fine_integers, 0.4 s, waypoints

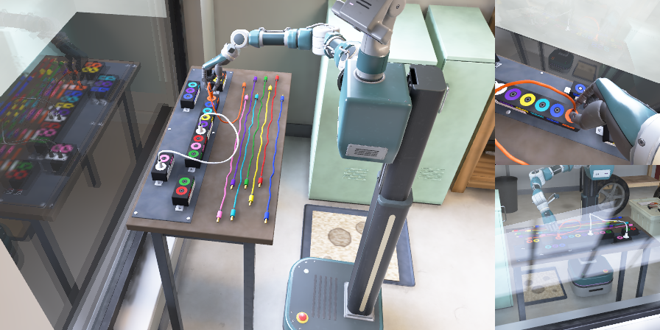R 585 -425 92, 1 39 -92, 100 0 0, 3, tips 15 34 124, 16 59 126, 6 44 74, -10 40 66, -21 39 60. Base. Camera 196 1061 1120, 12 -72 -69, -99 -16 0
58547,-42514,9198,-20055,-20029,-4110,292,1469,3369,12431,1568,5930,12564,586,4392,7426,-974,4044,6609,-2109,3937,5989,0,0,0

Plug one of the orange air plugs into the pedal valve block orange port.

58640,-42299,9190,-21469,-21456,-1631,0,1799,6158,11389,2100,3041,11338,584,4393,7129,-974,4044,6311,-2115,3939,5673,26,-17,5
